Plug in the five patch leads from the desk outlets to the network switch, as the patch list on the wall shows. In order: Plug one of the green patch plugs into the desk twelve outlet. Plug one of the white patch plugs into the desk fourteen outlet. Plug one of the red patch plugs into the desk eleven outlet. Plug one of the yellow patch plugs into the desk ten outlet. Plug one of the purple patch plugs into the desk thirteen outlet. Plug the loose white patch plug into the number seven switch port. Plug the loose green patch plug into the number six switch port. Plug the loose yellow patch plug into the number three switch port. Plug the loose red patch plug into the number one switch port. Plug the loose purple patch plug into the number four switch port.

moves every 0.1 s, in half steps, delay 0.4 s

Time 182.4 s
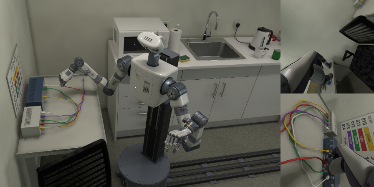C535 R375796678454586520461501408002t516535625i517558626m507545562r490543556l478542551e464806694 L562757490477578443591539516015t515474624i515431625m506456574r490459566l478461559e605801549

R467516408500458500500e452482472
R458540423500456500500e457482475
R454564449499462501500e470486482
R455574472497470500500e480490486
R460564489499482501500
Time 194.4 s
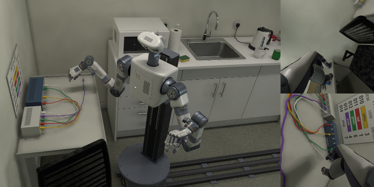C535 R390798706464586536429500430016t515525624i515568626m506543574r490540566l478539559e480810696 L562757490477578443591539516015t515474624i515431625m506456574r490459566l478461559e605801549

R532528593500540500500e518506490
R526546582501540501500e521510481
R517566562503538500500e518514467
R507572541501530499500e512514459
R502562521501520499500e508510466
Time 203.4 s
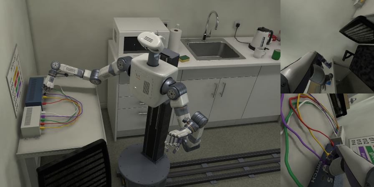C535 R344811670451587489523501403003t516534624i516558626m506545563r490543556l478542551e437785699 L562757490477578443591539516015t515474624i515431625m506456574r490459566l478461559e605801549

R511504503t500497500i500506500m500497505r500499503l501497504
Ri500502500m500500505r500498507l500499504
Rt500501500m500500504l500499502
Rm500500503r500500504l500500502
Rm500500502r500500502
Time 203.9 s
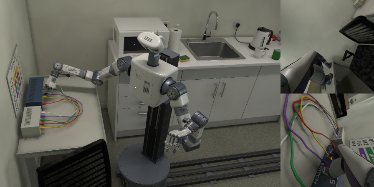C535 R348812671450586488523500403013t515527624i515565625m507544565r490542558l478541553e441788701 L562757490477578443591539516015t515474624i515431625m506456574r490459566l478461559e605801549

Rt500505500i500496500m500501504r500500502l501500504
hold
Ri500496500
Rt499504500i500495500
Rt499504500
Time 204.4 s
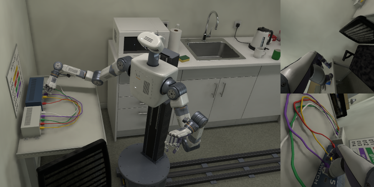C535 R348813671450586488523500403012t515527624i515567625m507543570r490541564l478539557e441788701 L562757490477578443591539516015t515474624i515431625m506456574r490459566l478461559e605801549

Rt500504500i501495500
Rt500504500i500495500
Rt500499500i500495500
Ri501495500
Rt501505498i501495498l500500499
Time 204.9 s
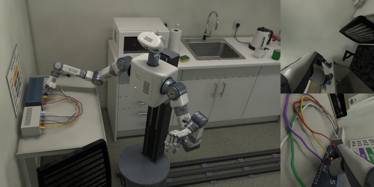C535 R348813671450586488523500403004t515534624i516560625m507544574r490541566l479539560e441788701 L562757490477578443591539516015t515474624i515431625m506456574r490459566l478461559e605801549

Rt501513496i501492496m500500497r500500497l500500497
Ri502491496
Rm500500497r500500497
R497498497m500500497r500500497l501500498
R491498497m500500497l501501498
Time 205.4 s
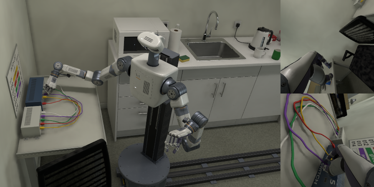C535 R348812671450586488523500403000t515535624i516554625m507544574r490541566l479539559e441788701 L562757490477578443591539516015t515474624i515431625m506456574r490459566l478461559e605801549

R486498497m500500497r500500497l501501498
R480498497t500512496i501488495m500500497r500500497l500500498
R476498496t499515495i501486494m500500497l500500498
R473500496t500517494i502484493m500500497r500501497l500500498
R476500496t500519493i503482492m500500497l500501498
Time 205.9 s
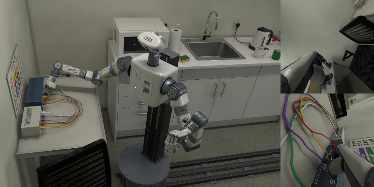C535 R348812671450586488523500403000t516537624i517555625m507544569r490540561l479540556e440788701 L562757490477578443591539516015t515474624i515431625m506456574r490459566l478461559e605801549

R473500496t500521492i503480491
Rt499522491i502479490m500501498r499501499l500501499
R480500497l500501499
R490502499r499501499
R500504500
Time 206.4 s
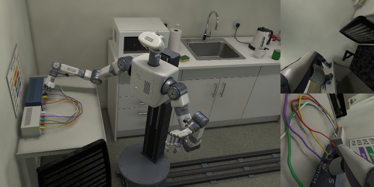C535 R346812671452587488523500403000t518537624i517554625m507544564r491541557l479541552e438786700 L563757490476578443591539516015t515474624i515431625m506456574r490459566l478461559e605801549

R507504501
R510504501
R508502500
hold
hold
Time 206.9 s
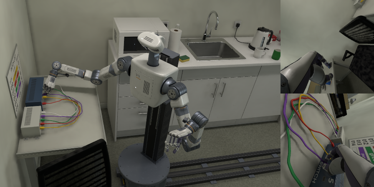C535 R346812671450586488523500403000t519538624i519554625m507545563r490542556l478542551e439787700 L562757490477578443591539516015t515474624i515431625m506456574r490459566l478461559e605801549

hold
R501498501500500500500
hold
hold
R503500500
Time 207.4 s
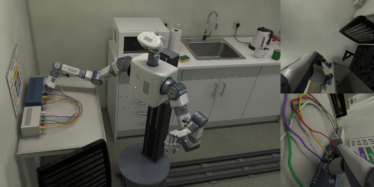C535 R346812671450586488522500403000t518538624i519554625m507545563r490542556l478542551e440788700 L562757490477578443591539516015t515474624i515431625m506456574r490459566l478461559e605801549

R500500500
hold
hold
hold
hold
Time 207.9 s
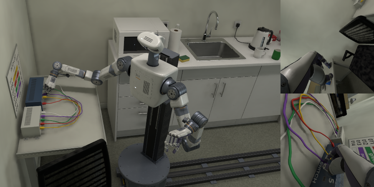C535 R346812671450586488522500403000t518538624i519554625m507545563r490542556l478542551e440787700 L562757490477578443591539516015t515474624i515431625m506456574r490459566l478461559e605801549

R503500500t499519492i501481491m500500501r500501500
R506502500t498507497i499492496m500499505r500499504l501499503
Rt497493500i498508500m499501507r500498508l501497505
Rt498488501i498513501m499499509r500499506l500498504
Rt499487501i498515501m500499506r500499503
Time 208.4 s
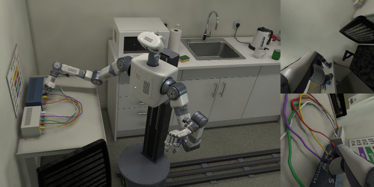C535 R346812671450586488522500403000t518538624i519554625m507545563r490542556l478542551e440787700 L562757490477578443591539516015t515474624i515431625m506456574r490459566l478461559e605801549

Rt500491501i499509501m500499504r500500502l500500502
Rt500497500i500503500r500500502
Ri500499500m500500501r500500502
Rt500501500r500500502l500500502
hold
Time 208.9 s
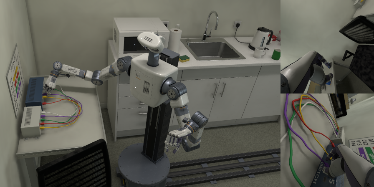C535 R347812671450586488522500403014t515526625i515567626m506544573r490541563l478539556e440788701 L562757490477578443591539516015t515474624i515431625m506456574r490459566l478461559e605801549

R503490500
R507474501l501500501
R516452504499502499500
R527434507494504500500
R543422511487508499500
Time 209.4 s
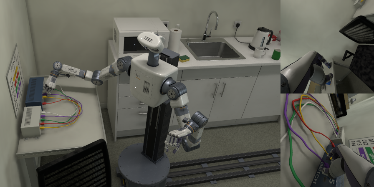C535 R347812671450586488522500403015t515525625i515568626m506544574r490540566l478539559e440788700 L562757490477578443591539516015t515474624i515431625m506456574r490459566l478461559e605801549

R555420515479514499500
R567426518472520497500
R578438521469522497500
R585448522470520499500
R588456522470518499500
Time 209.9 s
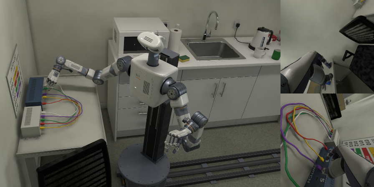C535 R354798672450585486518494402015t515526625i515568626m506544574r490540566l479539560e443788703 L562757490477578443591539516015t515474624i515431625m506456574r490459566l478461559e605801549

R581464521473518499500
R567472518479514499500
R545482511486510497500e527522481
R521492504
hold
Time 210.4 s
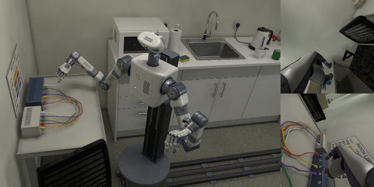C535 R371784676447581475503472404015t515526625i515568626m506544574r490540566l479539560e456798702 L562757490477578443591539516015t515474624i515431625m506456574r490459566l478461559e605801549

hold
hold
hold
hold
hold
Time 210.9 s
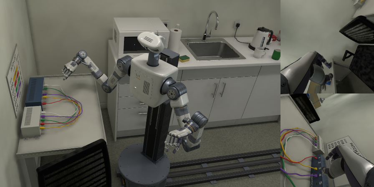C535 R381780679446578470495462408015t515526625i515568626m506544574r490540566l479539560e463803699 L562757490477578443591539516015t515474624i515431625m506456574r490459566l478461559e605801549

hold
hold
hold
hold
hold
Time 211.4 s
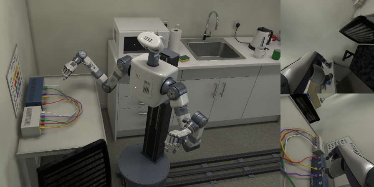C535 R381780679446579470495462408015t515526625i515568626m506544574r490540566l479539560e463803699 L562757490477578443591539516015t515474624i515431625m506456574r490459566l478461559e605801549

hold
hold
hold
hold
hold
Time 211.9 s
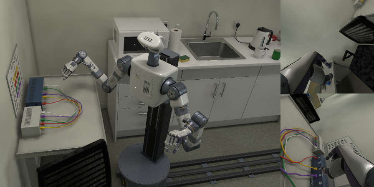C535 R381780679446579470495462408015t515526625i515568626m506544574r490540566l479539560e463803699 L562757490477578443591539516015t515474624i515431625m506456574r490459566l478461559e605801549

hold
hold
hold
hold
hold
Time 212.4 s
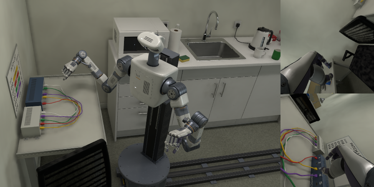C535 R381780679446579470495462408015t515526625i515568626m506544574r490540566l479539560e463803699 L562757490477578443591539516015t515474624i515431625m506456574r490459566l478461559e605801549

done
